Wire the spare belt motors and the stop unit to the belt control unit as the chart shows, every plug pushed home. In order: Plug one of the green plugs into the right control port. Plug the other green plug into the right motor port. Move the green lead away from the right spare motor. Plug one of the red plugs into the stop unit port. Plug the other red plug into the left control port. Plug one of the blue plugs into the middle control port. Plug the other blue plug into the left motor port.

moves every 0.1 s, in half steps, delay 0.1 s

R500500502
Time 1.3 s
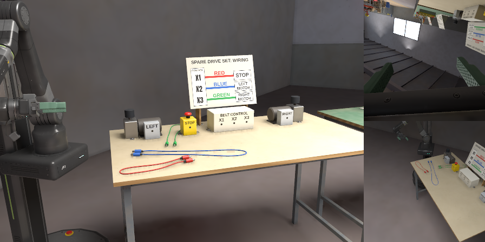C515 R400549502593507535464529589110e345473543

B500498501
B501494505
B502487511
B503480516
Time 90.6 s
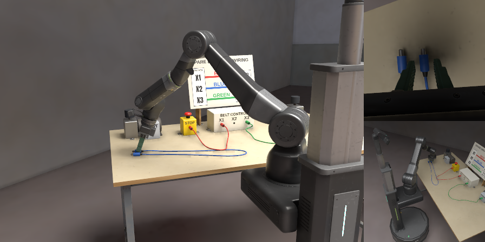C515 R442622593464593499498500600031e513503546

hold
hold
R503498499500500500469
hold
hold
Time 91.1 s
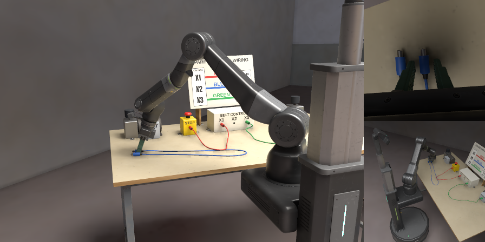C515 R442624593464593499498500600031e512504547

hold
hold
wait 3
R512472502
R523444507
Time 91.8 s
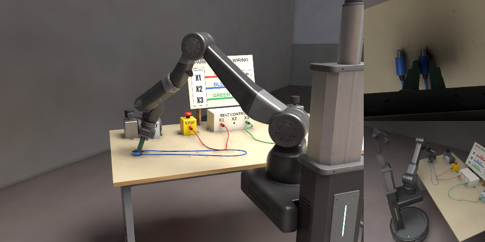C515 R442624593464593499498500600016e512504547

R537422514501504503500
R549420519500508500500
R567428526500514500500
R581440534500522500500
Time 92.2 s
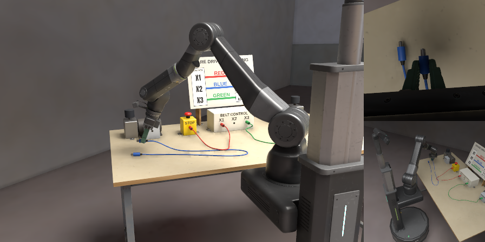C515 R449610595463593500501500600016e521495545

R594458540500528500500
R599472543501530498500
R603484544501532498500
R603490544500532500500
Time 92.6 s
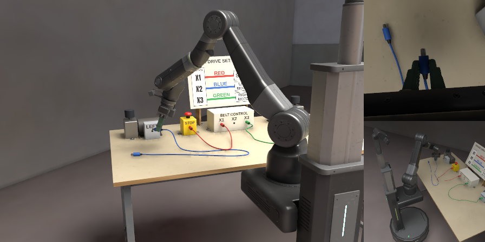C515 R467600604464593507520500598016e534485545

R605496545500532500500
R606498543501532498500
R606498543501532498500
R606498543500534500500
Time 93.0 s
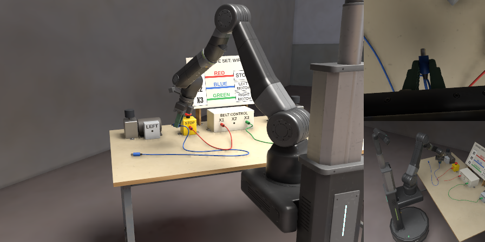C515 R489599614467593515542500591016e544481546

R608498544500534500500
R605498545501532498500
R605498545501532498500
R606498543500532500500
